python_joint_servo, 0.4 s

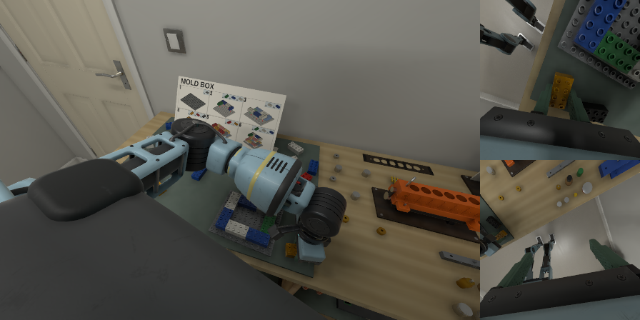R joints 129 68 -87 119 -70 106 -126, 368 -330 332, 0 0 -100, 0 -100 0, 110. L joints 89 16 -97 104 71 -84 26, 375 16 28, 0 1 -100, 90 43 1, 30. Torso joints 481. Base. Head 33 45. Camera 128 44 565, 59 38 -71, 54 -84 0
right.servo_j([2.245, 1.189, -1.517, 2.074, -1.230, 1.857, -2.202])
right.gripper.move(0.110)
left.servo_j([1.556, 0.283, -1.695, 1.816, 1.240, -1.459, 0.452])
left.gripper.move(0.030)
torso.move(0.481)
base.move(0.000, 0.000, 0.000)
head.move(0.576, 0.787)

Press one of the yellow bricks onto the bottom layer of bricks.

left.servo_j([1.600, 0.305, -1.641, 1.870, 1.296, -1.518, 0.518])
left.gripper.move(0.000)
